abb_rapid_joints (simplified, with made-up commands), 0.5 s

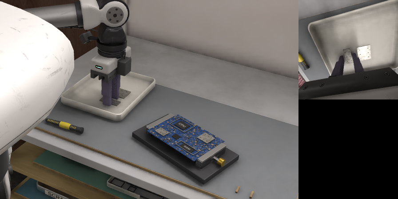R joints -59 101 80 108 76 96 39, 705 26 26, 0 0 -100, 100 0 0, 26. Torso joints 546. Camera -69 -409 562, 79 34 -52, 43 -90 7
MoveAbsJ [-58.5,101.0,79.9,107.9,76.3,96.0,39.0], v10, fine, tool0;
g_MoveTo 26.4;
Set_torso [546.1];

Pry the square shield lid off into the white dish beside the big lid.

MoveAbsJ [-51.7,105.1,75.8,108.3,71.0,98.0,35.1], v200, fine, tool0;
g_MoveTo 37.9;
